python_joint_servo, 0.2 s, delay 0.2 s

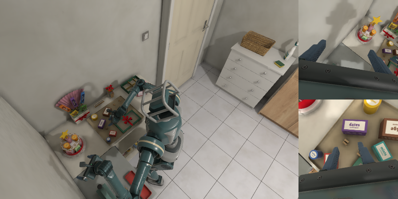R joints 77 23 -93 106 -136 69 66, 496 14 97, 53 25 -81, 42 -91 0, 49. L joints -14 80 72 116 -92 101 18, 354 481 435, 74 4 -67, 5 -100 0, 110. Torso joints 384. Base. Camera -77 654 1494, 19 -57 -80, -94 -34 2
right.servo_j([1.341, 0.405, -1.618, 1.858, -2.379, 1.203, 1.158])
right.gripper.move(0.049)
left.servo_j([-0.246, 1.398, 1.253, 2.016, -1.607, 1.768, 0.315])
left.gripper.move(0.110)
torso.move(0.384)
base.move(0.000, 0.000, 0.000)

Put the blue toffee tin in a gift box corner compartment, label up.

right.servo_j([1.316, 0.138, -1.624, 1.728, -2.411, 1.247, 1.190])
left.servo_j([-0.246, 1.395, 1.253, 2.019, -1.607, 1.767, 0.315])
